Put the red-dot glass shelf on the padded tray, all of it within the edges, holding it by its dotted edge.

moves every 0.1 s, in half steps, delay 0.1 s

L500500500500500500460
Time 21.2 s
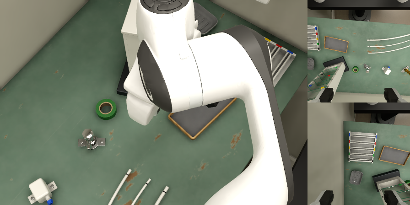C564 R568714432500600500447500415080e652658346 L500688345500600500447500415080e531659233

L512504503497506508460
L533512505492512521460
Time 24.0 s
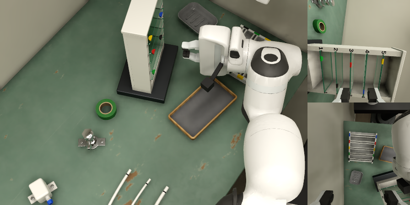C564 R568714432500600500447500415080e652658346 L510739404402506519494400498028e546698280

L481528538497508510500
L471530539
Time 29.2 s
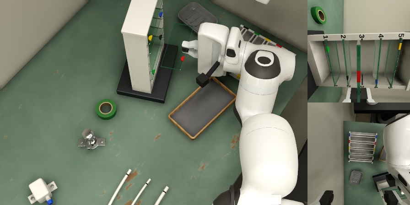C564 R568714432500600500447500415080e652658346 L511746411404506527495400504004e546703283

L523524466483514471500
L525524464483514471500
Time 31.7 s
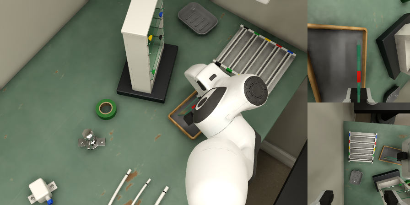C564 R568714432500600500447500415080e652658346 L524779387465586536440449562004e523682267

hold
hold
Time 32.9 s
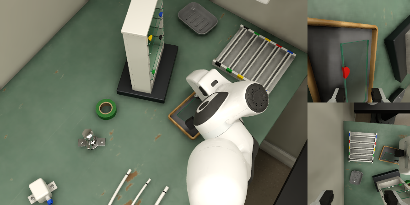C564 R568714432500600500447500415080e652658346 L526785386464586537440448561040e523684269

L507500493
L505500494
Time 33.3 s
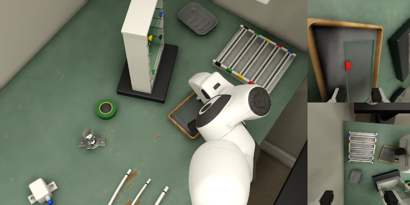C564 R568714432500600500447500415080e652658346 L527785384464585537440448561040e524683268

hold
L502476498
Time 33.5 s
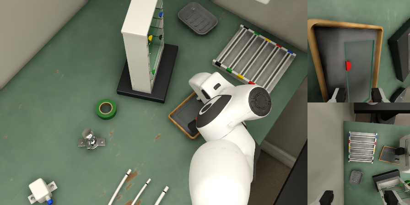C564 R568714432500600500447500415080e652658346 L527785384464585537440448561040e524683268

L506450495500500498540
L509420491
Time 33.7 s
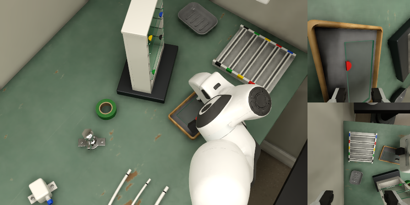C564 R568714432500600500447500415080e652658346 L527784384464586537440448561040e524682267

L513410487
L515412487
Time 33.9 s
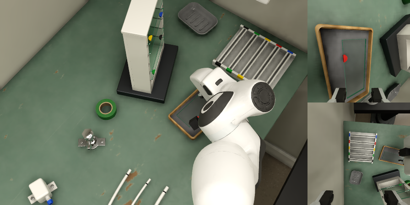C564 R568714432500600500447500415080e652658346 L528775383465586537440449561046e525678263

L513430487
L505462494
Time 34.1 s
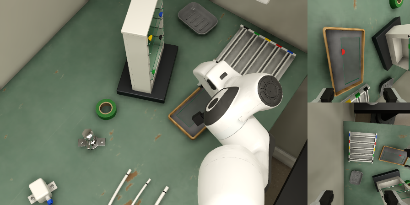C564 R568714432500600500447500415080e652658346 L530765382465586538440448561080e526673258

hold
L498502500
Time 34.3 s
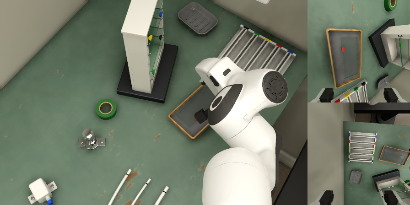C564 R568714432500600500447500415080e652658346 L531760381465586538440448561080e527671256

hold
hold
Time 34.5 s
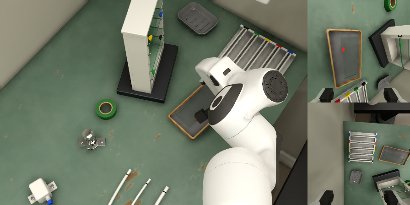C564 R568714432500600500447500415080e652658346 L531760381465586537440449561080e527671256

hold
hold
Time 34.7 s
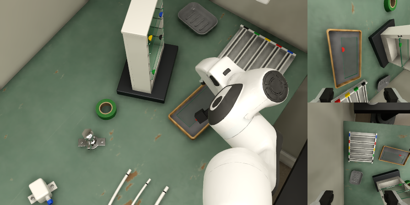C564 R568714432500600500447500415080e652658346 L531760381465586537440449561080e527671256

hold
hold
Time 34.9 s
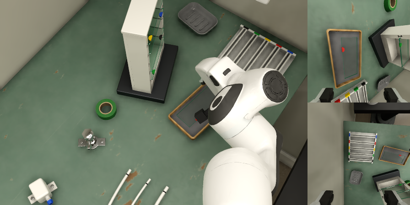C564 R568714432500600500447500415080e652658346 L531760381465586537440449561080e527671256

hold
hold
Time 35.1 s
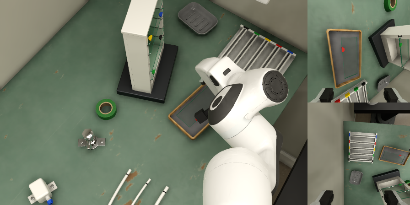C564 R568714432500600500447500415080e652658346 L531760381465586537440449561080e527671256

hold
hold
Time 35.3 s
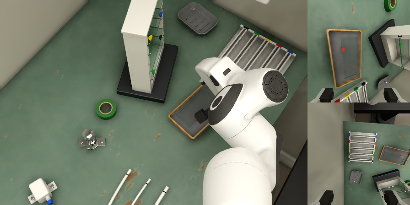C564 R568714432500600500447500415080e652658346 L531760381465586537440449561080e527671256

done
